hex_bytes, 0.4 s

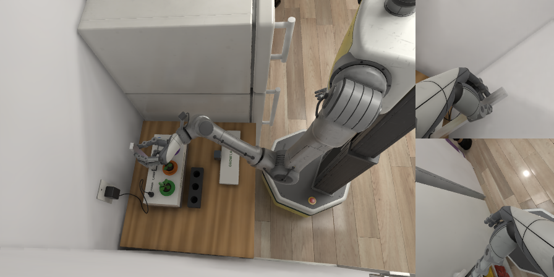R 403 1243 733, -95 29 -13, 17 81 56, 104, tips 9 -10 133, 25 112 135, 7 113 135, -11 113 131. L -351 871 332, -100 1 7, 7 -2 100, 16, tips 16 -35 134, 26 -67 135, 7 -67 135, -11 -47 60. Base. Camera 2046, -12 92 39, 99 13 0

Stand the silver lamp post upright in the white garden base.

8008008008008008000008008008008008008008008008008008008006F17FA804800800800FE0800800800800800800800800800800800800800800800
